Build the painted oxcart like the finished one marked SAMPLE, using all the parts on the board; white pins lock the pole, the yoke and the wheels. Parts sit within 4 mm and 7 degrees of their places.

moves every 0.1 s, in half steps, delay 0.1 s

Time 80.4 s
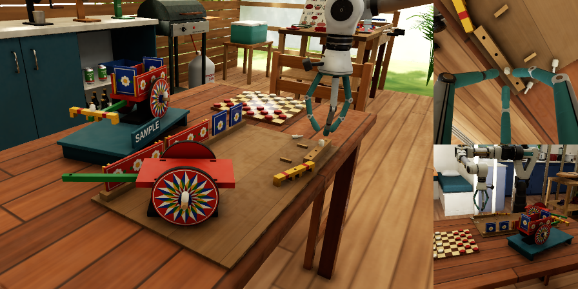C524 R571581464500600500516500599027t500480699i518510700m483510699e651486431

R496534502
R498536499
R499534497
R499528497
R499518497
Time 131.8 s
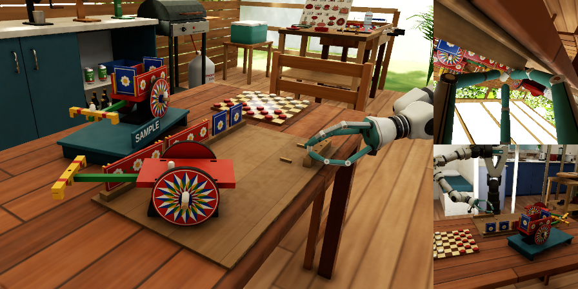C524 R560588448403522489510492401020t500483699i513509699m485508699e694511470

R507496492i503501501
Ri501500500
R503496495m500501500
R506494497t500499500m499501500
R515492497
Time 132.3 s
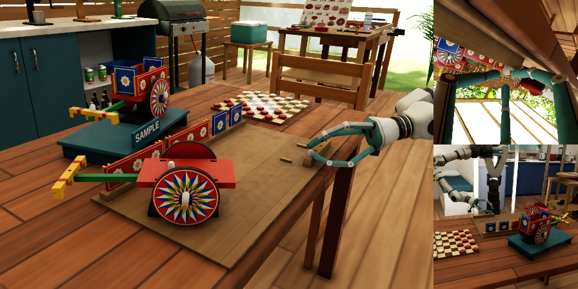C524 R561587447403522489510492401023t500482699i516509699m485509699e695511470

R525488501501500498500t500497500i502501500m498502500
R534484501499500497500
R530478501500500488500
R514472499499500469500
R500470496499502458500
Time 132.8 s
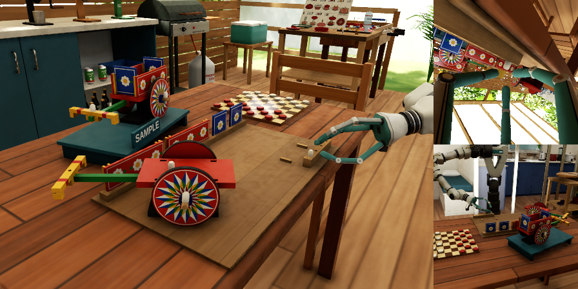C524 R566585448404526489509492401028t500479699i518510699m483510699e699506469

R493476496500502461500
R495484497499502469500
R495488497501502475500
R495488497501502478500
R494490494500502479500
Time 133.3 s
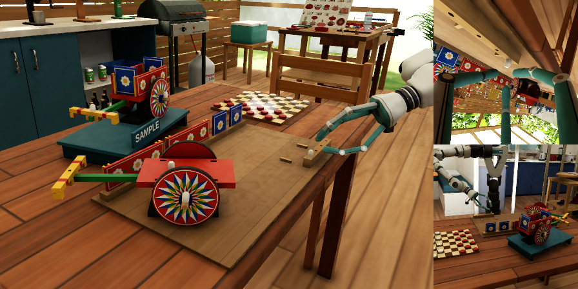C524 R566583449414550490505489401028t500479699i518510699m483510699e699495471

R494490494500502479500
R494492494500502479500
R491490495502502473500
R485484494501504454500e447462525
R478476494500506436500e414456534
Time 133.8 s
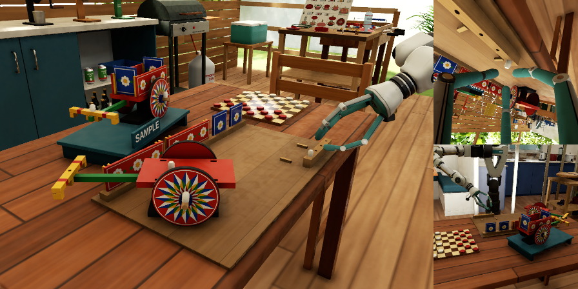C524 R565582449424565492501489401028t500479699i518510699m483510699e693488475

R473470491502508420500e370448541
R473468491503508414500e335434539
R472468493504510412500
R472474496506512413500
R470482496507510423500
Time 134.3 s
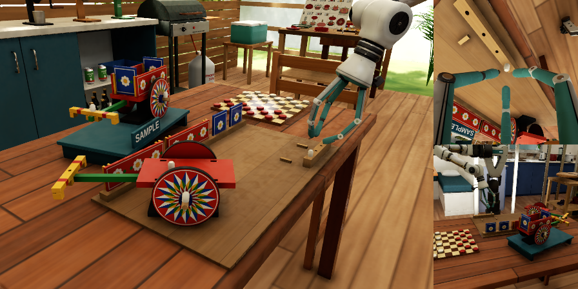C524 R562579449472596497489493401028t500479699i518510699m483510699e659475482

R468494495505508438500
R477510496504506461500
R488520497
hold
R501508498
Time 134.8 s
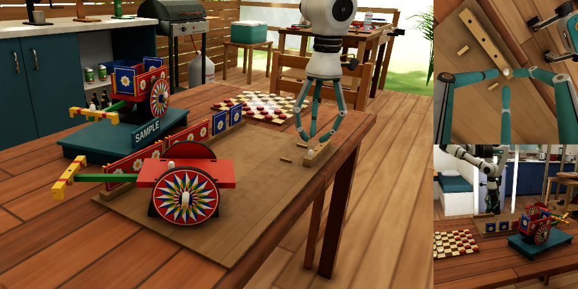C524 R560581449500600500484500401028t500479699i518510699m483510699e636473479

hold
hold
hold
R497510494
R495522493
R495532493
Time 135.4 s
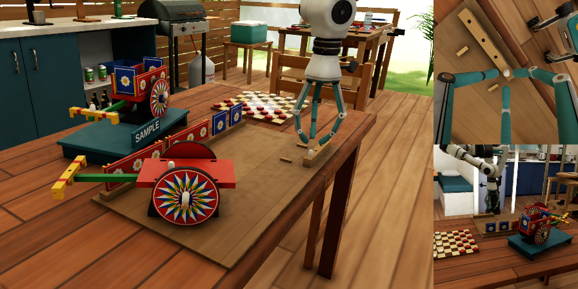C524 R560582449500600500484500401028t500479699i518510699m483510699e635474479

R497536494
R498534496
R499528497e489512498
R502518497
hold
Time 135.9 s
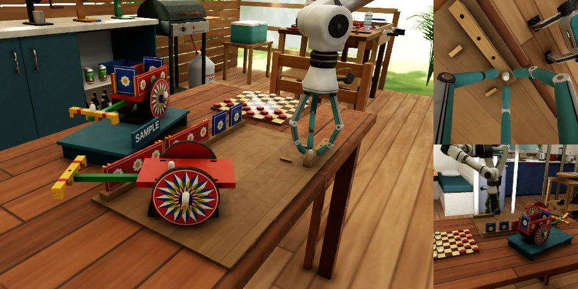C524 R559590449500600500484500401028t500479699i518510699m483510699e632477479

hold
Rt500502500i499499500m501499500
R499498497t500504500i497498500m503498500
Rt500504500
Rt500504500i497498500m503498500
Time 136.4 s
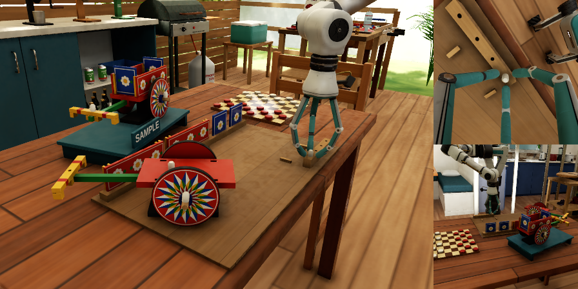C524 R559590448500600500484500401024t500482699i516509699m484510699e632477479

Rt500504500i497498500m503498500
R501498498t500504500i497498500m503498500
Rt500504500i497498500m503498500
Rt500504500i497498500m503498500
Rt500504500i497498500m503498500
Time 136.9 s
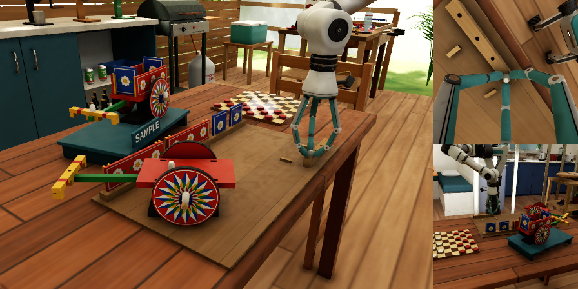C524 R559590449500600500484500401011t500489699i511506699m489506699e632477479

Rt500499500i501501500m504498500
Rt500503499i496498499m504498499
Rt500507497i491495496m508495496
Rm506496497
hold
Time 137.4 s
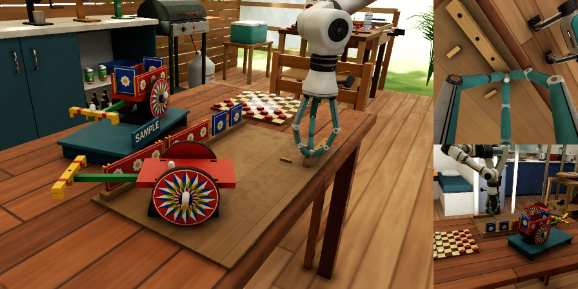C524 R559590449500600500484500401008t500490699i510506699m492505699e632477479

Ri492495497
Rm507496497
Ri492494497
hold
Ri491494497
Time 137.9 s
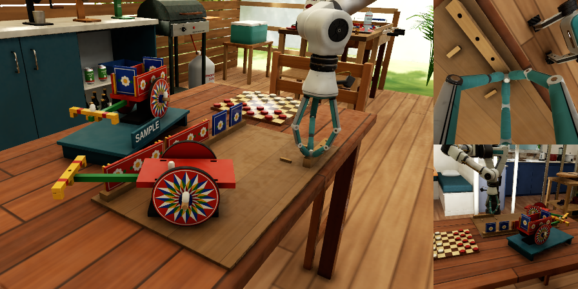C524 R559590449500600500484500401008t500491699i510506699m492505699e632477479

R499492497t500507498m508496497
R499480497
R499462497i490494496m508495497
R501446498i490493496
R499424497i489493496
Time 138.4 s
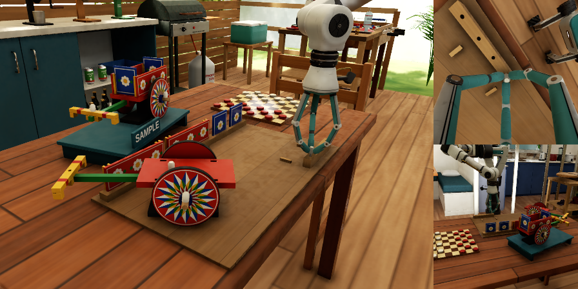C524 R559586449500600500484500401008t500491699i510506699m492505699e634475479

R499404497
R499388497t500508497m509495496
R502380497e527448497
R502378497i489493495m510495496e528444495
R500382496i489492495
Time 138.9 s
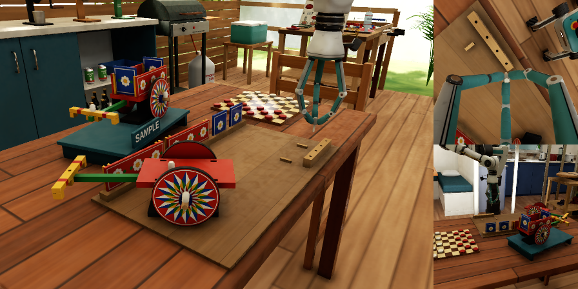C524 R559564449499600500484500401007t500491699i510506699m492505699e639465479

R502400497
R501424498
R501450498
hold
R499488497
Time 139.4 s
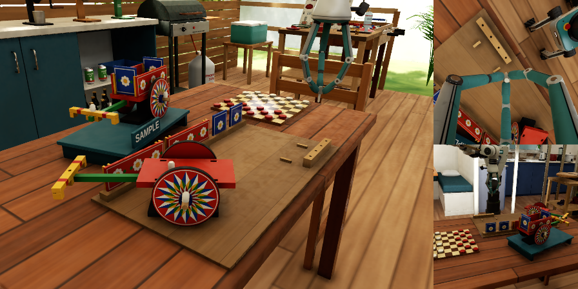C524 R559549449500600500484500401007t500491699i510505699m492505699e641459478

hold
hold
hold
B501503500
B505510500
B510522500
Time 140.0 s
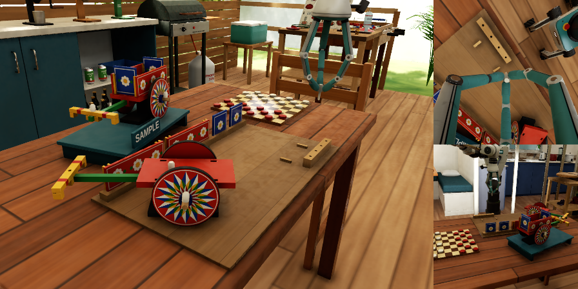C524 R559549448500600500484500401007t500491699i510505699m492505699e640458477

B515534500
B520543500
B523550500
B525555500
Ri488492495m509494497 B527557501
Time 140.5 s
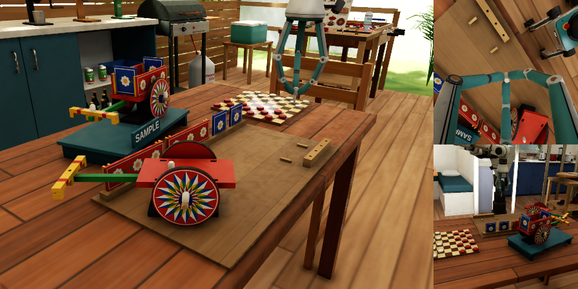C524 R537549437500600500484500401007t500491699i510505699m492505699e614458465

B527557501
B526555500
B523550500
B520543501
B516535501
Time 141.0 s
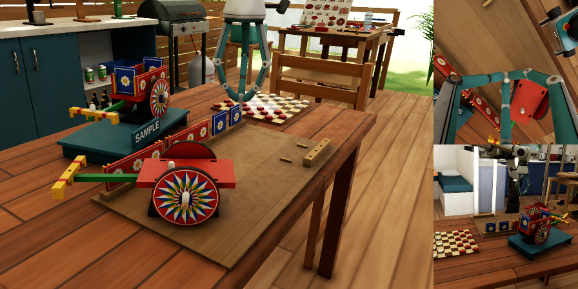C524 R507549422500600500484500401007t500491699i510505699m492505699e588458451

B512525500
B507514500
hold
hold
hold
